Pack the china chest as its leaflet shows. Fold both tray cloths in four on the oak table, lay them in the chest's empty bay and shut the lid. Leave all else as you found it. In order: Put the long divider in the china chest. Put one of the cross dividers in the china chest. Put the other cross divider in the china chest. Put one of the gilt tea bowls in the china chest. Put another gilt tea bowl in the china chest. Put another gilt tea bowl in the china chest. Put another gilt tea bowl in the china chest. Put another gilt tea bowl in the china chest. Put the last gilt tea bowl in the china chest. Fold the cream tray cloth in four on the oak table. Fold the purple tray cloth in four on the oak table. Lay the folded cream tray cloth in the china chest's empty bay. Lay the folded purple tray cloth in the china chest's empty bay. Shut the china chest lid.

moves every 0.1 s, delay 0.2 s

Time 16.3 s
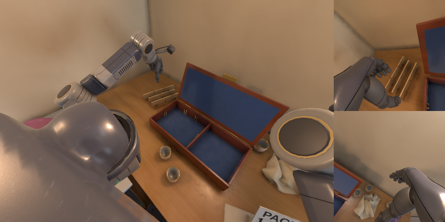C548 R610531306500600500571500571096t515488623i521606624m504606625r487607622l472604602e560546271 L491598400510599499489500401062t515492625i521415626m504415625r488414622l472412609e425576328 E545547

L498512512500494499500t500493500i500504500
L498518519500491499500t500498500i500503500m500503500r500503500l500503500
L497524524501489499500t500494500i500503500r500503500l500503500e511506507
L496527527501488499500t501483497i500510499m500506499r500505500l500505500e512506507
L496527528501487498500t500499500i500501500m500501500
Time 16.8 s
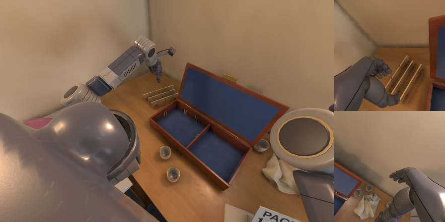C548 R610531306500600500571500571096t515488623i521606624m504606625r487607622l472604602e560546271 L491605408512599500501500400055t515488625i521418626m504417625r488417622l472415609e428578330 E545547

L496527528501487498500t501487498i500508499m500506499r500505500l500504500
L496527528501487499500t499505501i500500501m500502501
L496528528501487499500t500494499i500504500m500501500r500505500l500504500
L496528528501486498500t501484496i500510498m500504499
L496527527501487498500t500500501i500503500m500505500r500504500l500504500e526502512
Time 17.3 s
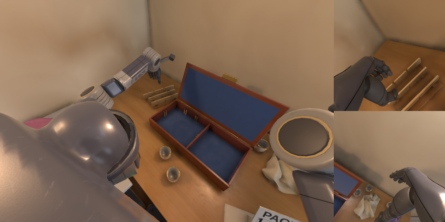C548 R610531306500600500571500571096t515488623i521606624m504606625r487607622l472604602e560547271 L488621424514599504525500403039t515478624i521425625m504423625r488423622l472421609e437583334 E545547

L497523524501488499500
L497518521501490499500t499509502i500497501m500503501r500502500l500503500
L498513514501493499500m500502500
L498508508501495500500
L499503503
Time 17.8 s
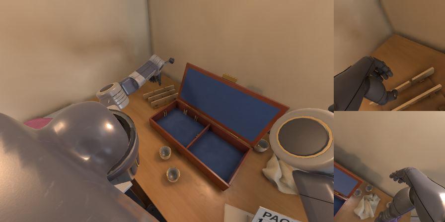C548 R610532305500600500571500571096t515488623i521606624m504606625r487607622l472604602e560547271 L486635438516599507545499411034t515477624i521429625m504428625r488428622l472426609e450584340 E545547

hold
hold
L500502498r500501500
L501507498t500495500i500503500m500501500r500502500l500502500
L502514498t500498500i500502500m500502500
L502519498t501492499i500504500r500503500l501503500
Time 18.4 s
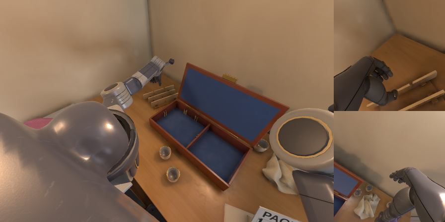C548 R610531305500600500571500571096t515488623i521606624m504606625r487607622l472604602e560547271 L486637440515598509548500412034t515477624i521429625m504429625r488428622l472427609e454585341 E545547

L502523497t500500501i500501500m500503500
L501524497t500493498i500504499m500502499
L500520498t499503500i500499500m500501500
L500516499i500499500
L500510499
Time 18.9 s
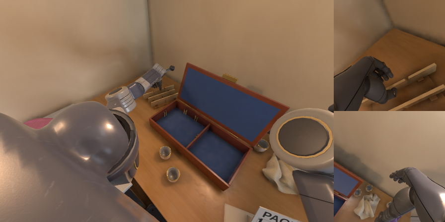C548 R610531305500600500571500571096t515488623i521606624m504606625r487607622l472604602e560547271 L487649440515599508548500412025t515472624i521433625m504432625r488432621l473430609e457589340 E545547

L500506498t500502501
hold
hold
L500498498
hold
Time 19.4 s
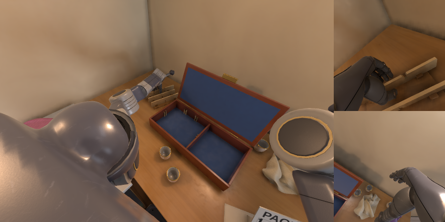C548 R610531305500600500571500571096t515488623i521606624m504606625r487607622l472604602e560547271 L487655440515598508548500412028t515475624i521432625m504432625r488432621l473430609e460591340 E545547

Lt500495500i500503500m500504500r500504500l500504500
Lt500494500i500504500r500505500l500505500
Lm500505500
Lt500495500i500504500m500505500r500505500l500505500
Lt500495500i500504500r500505500l500505500
Lt500495500i500504500m500505500r500505500l500505500
